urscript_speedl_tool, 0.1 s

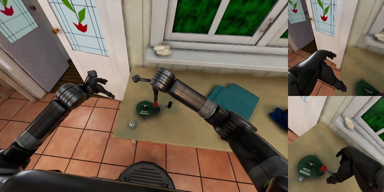R 69 482 401, 1 100 0, 18 0 98, 55, tips 15 -3 125, 15 90 126, 6 44 75, -10 40 66, -22 39 59. L -187 455 406, 55 77 33, 51 0 -86, 96, tips 15 12 123, 24 -105 124, 6 -106 125, -10 -40 66, -21 -39 60. Base. Head 7 51. Camera 680, 0 79 62, 100 0 0

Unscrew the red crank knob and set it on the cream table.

speedl(in_tool([-0.002, -0.002, 0.137, 0.00, 0.00, 0.00]), a=5) # right
rq_move(142) # right
set_thumb([0.001, 0.036, -0.001]) # right
set_index([0.000, -0.048, 0.000]) # right
set_middle([0.000, 0.000, 0.000]) # right
set_ring([0.000, 0.000, 0.000]) # right
set_little([0.000, 0.000, 0.000]) # right
speedl(in_tool([0.000, 0.000, 0.000, 0.00, 0.00, 0.00]), a=5) # left
rq_move(0) # left
set_thumb([0.000, 0.000, 0.000]) # left
set_index([0.000, 0.000, 0.000]) # left
set_middle([0.000, 0.000, 0.000]) # left
set_ring([0.000, 0.000, 0.000]) # left
set_little([0.000, 0.000, 0.000]) # left
set_base([0.000, 0.000, 0.00])
set_head([0.00, 0.00])
